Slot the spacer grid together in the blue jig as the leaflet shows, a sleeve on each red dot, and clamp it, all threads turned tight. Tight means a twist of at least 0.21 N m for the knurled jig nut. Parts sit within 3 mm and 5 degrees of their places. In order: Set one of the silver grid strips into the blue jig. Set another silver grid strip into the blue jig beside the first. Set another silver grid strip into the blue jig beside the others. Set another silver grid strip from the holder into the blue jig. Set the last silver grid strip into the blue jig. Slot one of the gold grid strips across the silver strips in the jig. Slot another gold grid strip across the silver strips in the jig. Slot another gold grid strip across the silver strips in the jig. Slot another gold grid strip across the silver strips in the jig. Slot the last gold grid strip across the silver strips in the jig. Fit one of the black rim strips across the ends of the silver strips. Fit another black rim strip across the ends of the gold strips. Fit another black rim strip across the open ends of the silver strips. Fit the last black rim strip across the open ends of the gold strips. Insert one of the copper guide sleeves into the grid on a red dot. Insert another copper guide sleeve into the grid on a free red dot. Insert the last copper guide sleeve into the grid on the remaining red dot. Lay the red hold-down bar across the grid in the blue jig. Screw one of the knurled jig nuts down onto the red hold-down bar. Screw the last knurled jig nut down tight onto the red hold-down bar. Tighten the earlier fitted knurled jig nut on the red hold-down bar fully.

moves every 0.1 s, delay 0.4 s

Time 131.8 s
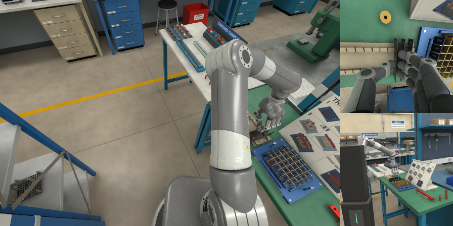C554 R625684362506599486535484408004t500485676i530513678m500512678r470513678e540568341

R500506501e500504502
R500505501e500503502
R499504501e500502501
Ri500501500e500501500
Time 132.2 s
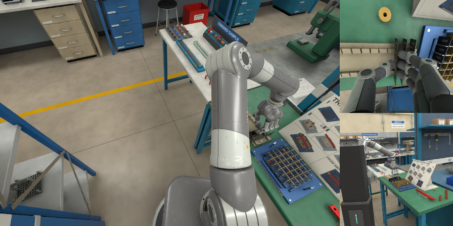C554 R624688362505599485535485408004t500485676i530513678m500513678r470513678e541571342

hold
hold
Rt500504500i500496500m500497500r500497500
Rt500505500m500496500r500496500
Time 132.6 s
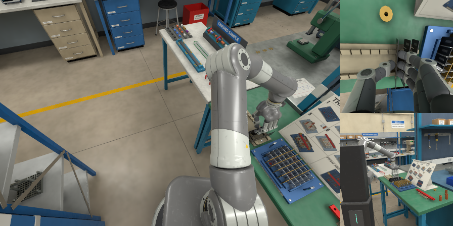C554 R624690363505599485535484408004t500485676i530512678m500512678r470513678e541572343

Rt500505500i500495500
Rt500501500i500501500m500499500r500496500
Rt500509495i500495497m500496498r500496498
Rt500519490i500489495m500490496r500491496
Rt500527484i500484493m500486493r500487493
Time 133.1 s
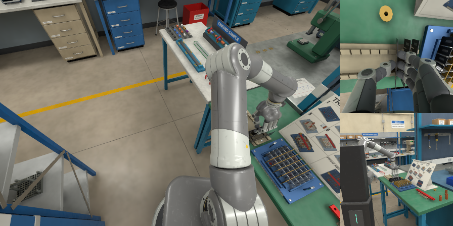C554 R624690362505599485535484408000t500487676i530510678m500511678r470511678e541572343

Rt500525486i500485494r500487494
Rt500525486m500487494r500487494
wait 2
R500496500
R500491500
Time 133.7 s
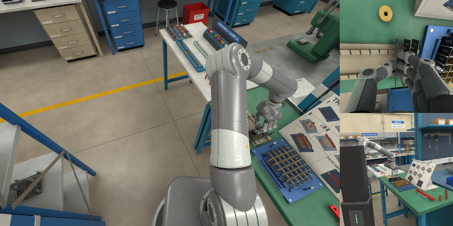C554 R624690362505599485535485408000t500490675i530508677m500509677r470509677e541572343

R501485499
R501481498
R501475499
R500470498500499501500
R500467490501491500500
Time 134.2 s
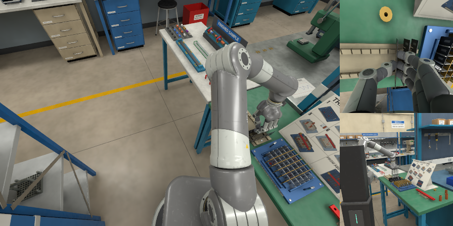C554 R624688362505599485535485408000t500490675i530508678m500509677r470509677e540571342

R500468478501482500500
R499479464500473501500
R499492455500465501500
R500499452500462501500
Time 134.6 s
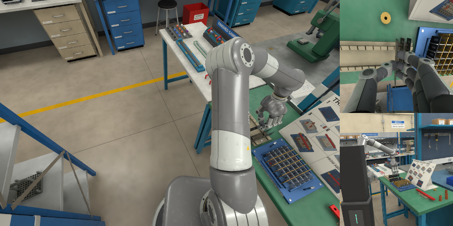C554 R625678362505599486536485408000t500490675i530509678m500509677r470509677e539565339

R499499452500462501500
R499499451500462501500
R499500452500461501500
R500500452500461501500
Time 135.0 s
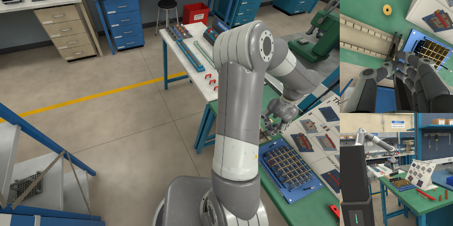C554 R625669347509599490569487429000t500490675i530509678m500509677r470509677e540548325

R500500453500463501500
R500506459499467501500
R500512467499474501500
R500516481499484501500
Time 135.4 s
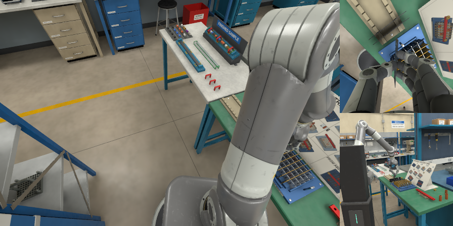C554 R624669326512599498597488481000t500490675i530509678m500509677r470509677e548533304

R500516492
R500511498500499500500
R500504500
R500500500500500500500
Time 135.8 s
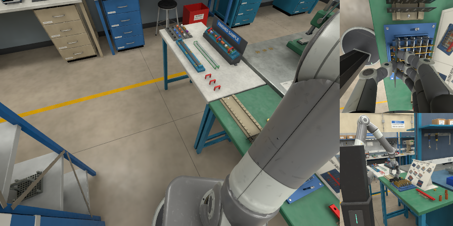C554 R624671308510599504595489530000t500490675i530509678m500509677r470509677e556527288

hold
Rt500524487i500485493
hold
hold
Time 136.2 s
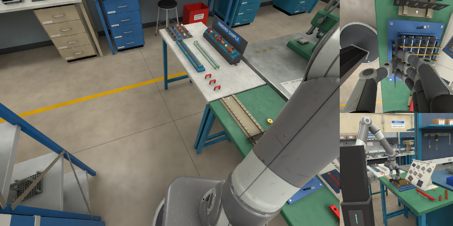C554 R624676306510599504593490536000t500490675i530509678m500509677r470509677e560528290

R500500500499500500500
R500500500498500499500
R500501500
R500503500
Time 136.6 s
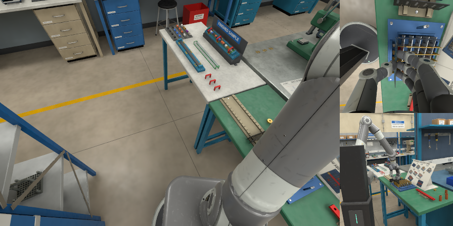C554 R624676306510599504593490536000t500490675i530508678m500509677r470509677e560528290

R500504500
R500503500
R500502500
R500501499
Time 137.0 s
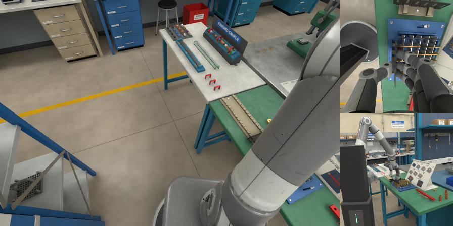C554 R625676306511599502593489536000t500490675i530508678m500509677r470509677e560528291

R500501499
R500502500
R500503500
R500504500
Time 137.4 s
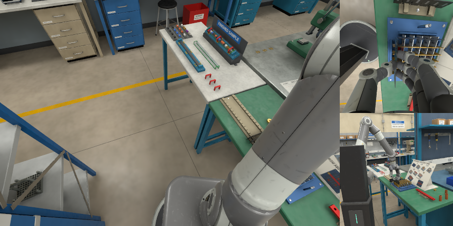C554 R625678306510599502593489536000t500490675i530508678m500509677r470509677e561529292

R500505500
R500505500
R500505500
R499505500
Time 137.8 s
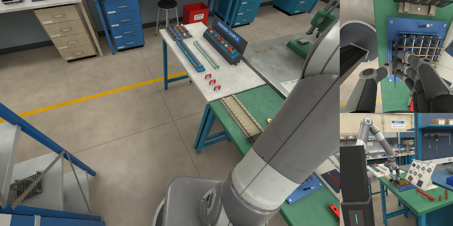C554 R625679306510599502593490536000t500490675i530508678m500509677r470509677e561529292

R500505500
R500505500
R500505500
R500505500
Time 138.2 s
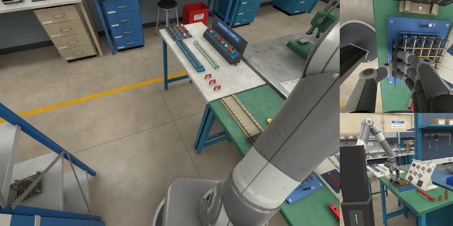C554 R625681306510599502593490536000t500490675i530508678m500509677r470509677e563530294

R500505500t500523488i500484492r500486494
R500506500
R500506500
R500505500
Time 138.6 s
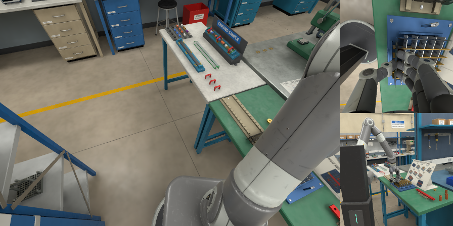C554 R625684306510599502593490536000t500490675i530509678m500509677r470509677e565531295

R500504500
R500504500
R500499500
hold
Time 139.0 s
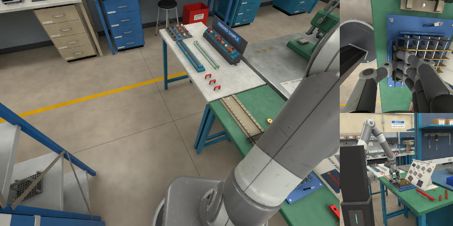C554 R625686306511599502593489536000t500490675i530508678m500509677r470509677e567533296

hold
hold
R500500500
hold
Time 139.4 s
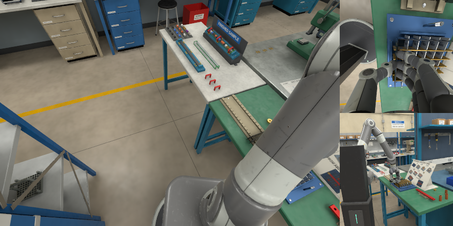C554 R625686306511599501593489536000t500490675i530508678m500509677r470509677e567533297

R500500500500500500500t500513494i500491496m500493497r500493497
Rt500501500i500499500m500499500r500499500
Rt500499500i500501500m500501500r500501500
R500500500t500498500i500502500m500502500r500502500
Rr500502500
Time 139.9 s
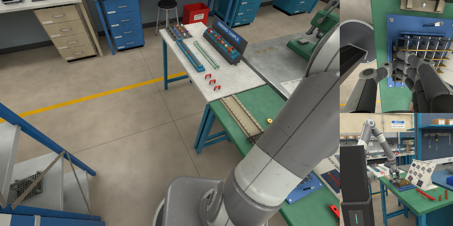C554 R625686306511599502593489536000t500490675i530508678m500509677r470509677e567533297

hold
R500494500t500500499
R500482500r500502500
R499473505500494500500i500502500r500501500
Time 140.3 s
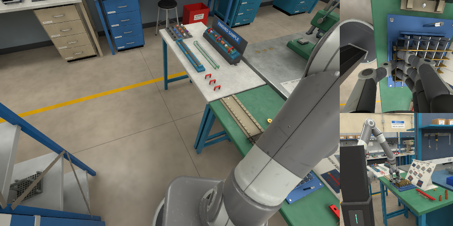C554 R625686306511599502593489536000t500487676i530510678m500511678r470510677e567533297

R496470515501483500500t500499500m500501500
R495477525501472500500t500498501r500501501
R494489532501463499500
R493498537501458499500m500501501
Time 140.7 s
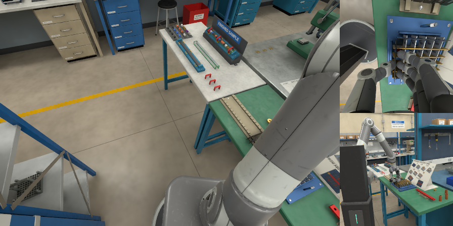C554 R625681306511599502592489537001t500487675i530511678m500511678r470511677e564531295

R493500537501457500500
R493500537501458501500
R494500537502458501500
R494501536502459501500
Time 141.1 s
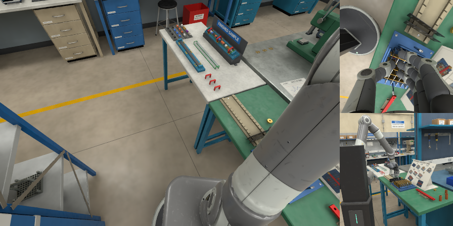C554 R622673318510599508565487575002t500486675i530513678m500512678r470513678e559527287

R494501533502462501500
R495505526502469501500
R497512517502480501500
R498514509501490500500
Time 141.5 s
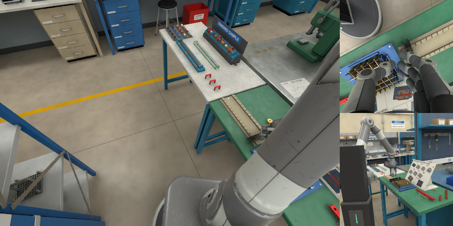C554 R619673335501599513505487599004t500486676i530513678m500513678r470513678e564529289

R499508503
hold
R500500499
hold
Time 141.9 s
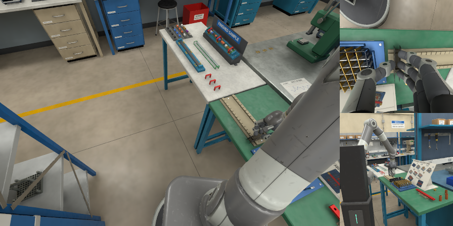C554 R617677345494599514466485593004t500486676i530513678m500513678r470513678e570532294

hold
hold
R501508499500499500500
R503517499501499500500
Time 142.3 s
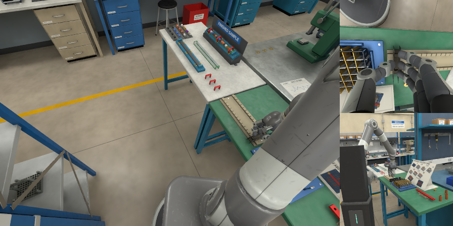C554 R617678345495599514465485592004t500486676i530513678m500513678r470513678e572533295

R503519500
R501516500
R499511500500500500500
R499509500
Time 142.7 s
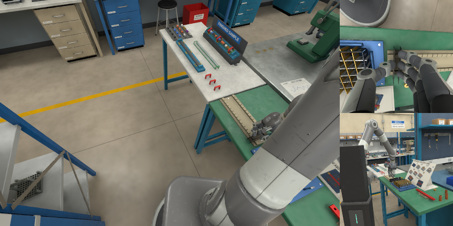C554 R617680345494599514464484592004t500486676i530513678m500513678r470513678e573534296

R501507499
R501506498
R500505499e501502504
R500504499
